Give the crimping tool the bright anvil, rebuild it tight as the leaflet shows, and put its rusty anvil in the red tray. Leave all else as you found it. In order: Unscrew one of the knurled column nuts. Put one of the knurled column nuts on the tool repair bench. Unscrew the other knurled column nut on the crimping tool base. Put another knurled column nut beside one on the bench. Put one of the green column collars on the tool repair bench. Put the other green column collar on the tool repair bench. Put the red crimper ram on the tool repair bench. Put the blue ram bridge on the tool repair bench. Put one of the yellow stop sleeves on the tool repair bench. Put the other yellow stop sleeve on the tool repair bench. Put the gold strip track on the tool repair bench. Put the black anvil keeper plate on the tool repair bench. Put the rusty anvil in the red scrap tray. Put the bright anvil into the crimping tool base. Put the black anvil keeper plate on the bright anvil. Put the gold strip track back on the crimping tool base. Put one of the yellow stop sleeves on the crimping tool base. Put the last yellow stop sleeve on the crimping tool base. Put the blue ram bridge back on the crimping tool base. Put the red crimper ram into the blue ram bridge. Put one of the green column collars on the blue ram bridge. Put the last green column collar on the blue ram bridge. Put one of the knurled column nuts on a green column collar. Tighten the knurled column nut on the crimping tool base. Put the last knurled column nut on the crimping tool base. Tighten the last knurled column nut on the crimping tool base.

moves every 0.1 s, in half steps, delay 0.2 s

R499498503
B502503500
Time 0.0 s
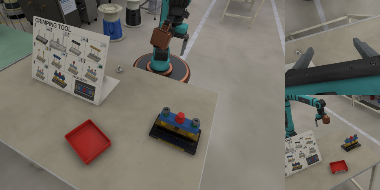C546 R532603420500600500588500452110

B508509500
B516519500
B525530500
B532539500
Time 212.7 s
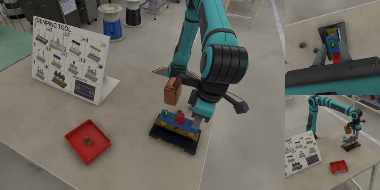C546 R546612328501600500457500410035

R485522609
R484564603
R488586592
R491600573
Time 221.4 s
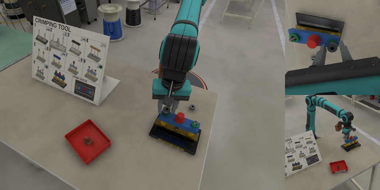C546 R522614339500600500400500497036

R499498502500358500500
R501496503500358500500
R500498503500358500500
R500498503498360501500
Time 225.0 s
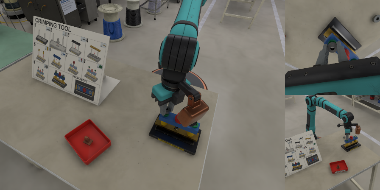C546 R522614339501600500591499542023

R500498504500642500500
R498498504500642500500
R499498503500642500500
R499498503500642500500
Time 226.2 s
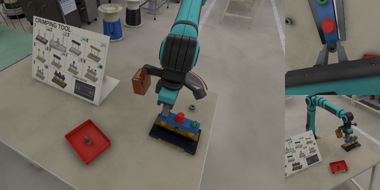C546 R522614339500600499451499413023

R500498503501642499500
R501498503501634498500
R499498504501594498500
R500498504500550498500
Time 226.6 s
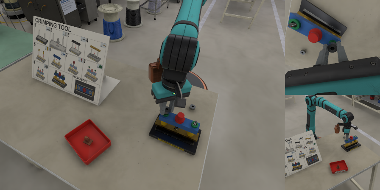C546 R522614339500600500402500479023

hold
hold
hold
R500498504500452498513
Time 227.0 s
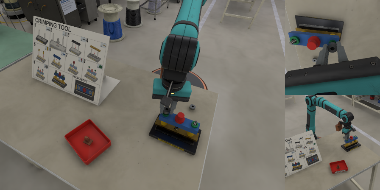C546 R522615339500600500401500511023

R500498504500406500500
R500496502500368500500
R500496502500358500500
R499496502500358500500
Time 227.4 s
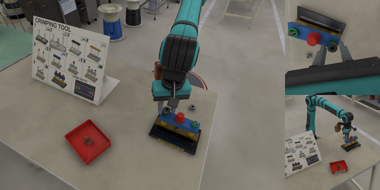C546 R522615339500600500402500479036

R499498502500358500500
R500498503499358501500
R501498502498358501500
R501498502498358501500
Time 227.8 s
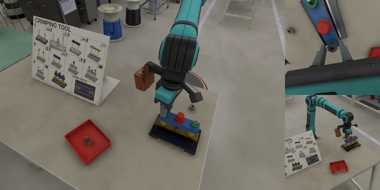C546 R522614339500600500450500413036

R500496502500360500500
R500498502500360500500
R499496504500360500500
R498498504498358499500
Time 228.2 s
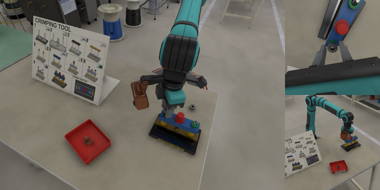C546 R522614339500600500531500405036

R500496503498358499500
R500498503499358499500
R501498502500358500500
R499498503498358501500
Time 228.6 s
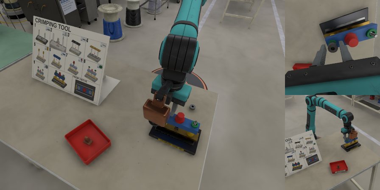C546 R522614339500600500592500460036

R500498502498360500500
R500496502498360500500
R499496502500360500500
R499498502500358500500
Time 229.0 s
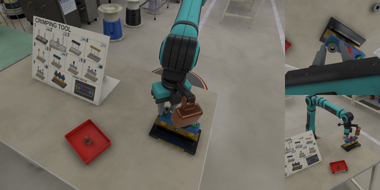C546 R522615339500600500591500541036

R500498503500358500500
R500498503500358500500
R499496503500358500500
R500498502500360500500
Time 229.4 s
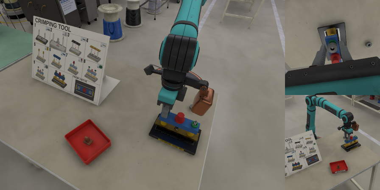C546 R522615339500600499530501595036

R500498502500366500500
R500498502500406500500
R499496502500458500464
R499498502502532501500
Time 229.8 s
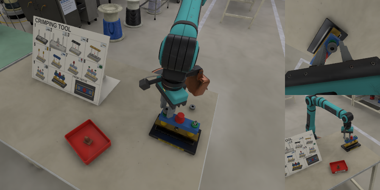C546 R522615339500600499451501587036

R500498503502590501500
R501498503500628500500
R500498504500640500500
R499498504500642500500
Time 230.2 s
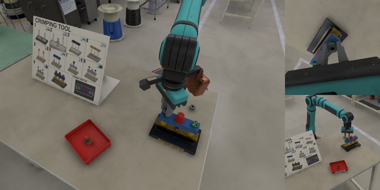C546 R522614339500600500468500595023

R500498504500642500500
R501498504500642500500
R499498503500642500500
R500498503500642500500
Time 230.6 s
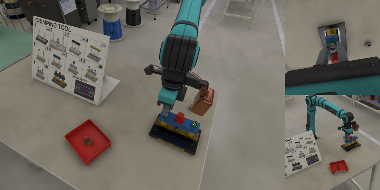C546 R522615339500600500549500587023

R500498503500642500500
R501498503501640498500
R499498502501640498500
R500498502500640500500
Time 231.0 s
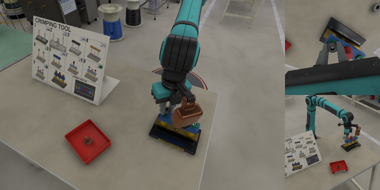C546 R522615339500600500598500521023

R498498502500642500500
R499498503500642500500
R499498503500642500500
R500498503500642500500
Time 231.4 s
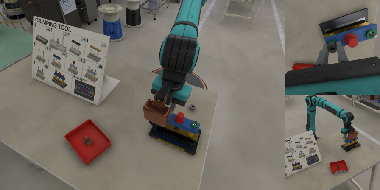C546 R522615339500600500581500442023

R499498502500642500500
R498498504500642500500
R499498504500640500500
R498498504500640500500
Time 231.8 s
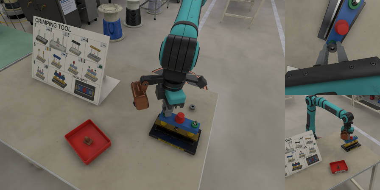C546 R522615339500600500511500401023

R498498502500642500500
R499498503500642500500
R500498503500642500500
R499498504501642499500
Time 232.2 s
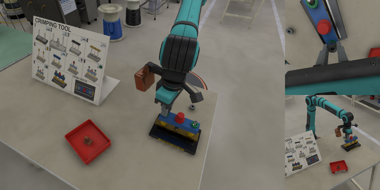C546 R522615339500600500434500425023

R500498504501634498500
R499498504501594498500
R500498504500550500500
hold
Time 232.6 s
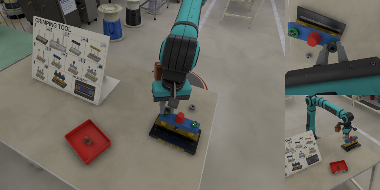C546 R522615339500600500400500497023

hold
hold
R498498504500452500513
R498498504500406500500
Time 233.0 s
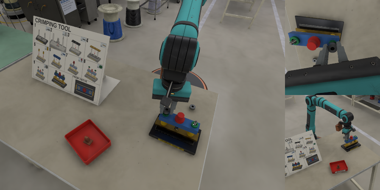C546 R522615339500600500401500511023

R500498504500366500500
R500496502500358500500
R501496503500358500500
R499498502500358500500
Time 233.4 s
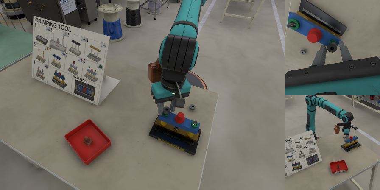C546 R522615339500600500409500459036

R500498503500358500500
R501498502498358501500
R501496502498360501500
R500496502498360500500
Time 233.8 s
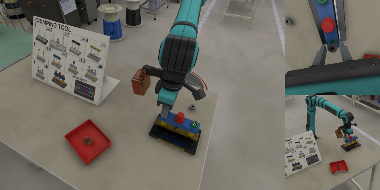C546 R522615339501600500470501405036

R500498502498358500500
R500498502498358500500
R501498503500358500500
R500496503500360500500
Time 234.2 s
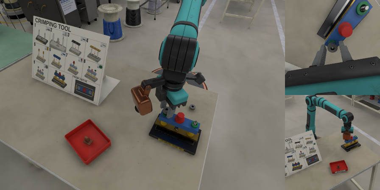C546 R522615339500600500550500414036

R500498503500360500500
R499498503497358499500
R499498503497358499500
R498496502498358500500
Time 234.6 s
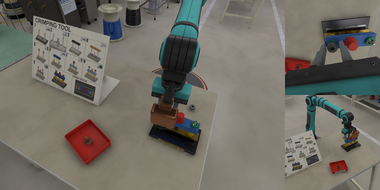C546 R522615339500600500598500479036

R500496502500360500500
R499498502500360500500
R501498503500358500500
R500498503500358500500
